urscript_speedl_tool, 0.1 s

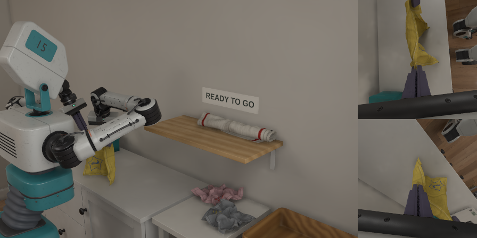R -329 593 1607, 1 94 35, -99 -3 11, 2. L -463 592 1745, 40 92 -3, -63 25 -74, 2. Base. Camera 839, 0 29 96, 100 1 0

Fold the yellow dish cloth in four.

speedl(in_tool([-0.049, -0.057, 0.091, 0.00, 0.00, 0.00]), a=5) # right
rq_move(255) # right
speedl(in_tool([-0.026, -0.081, 0.095, 0.00, 0.00, 0.00]), a=5) # left
rq_move(255) # left
set_base([0.000, 0.000, 0.00])
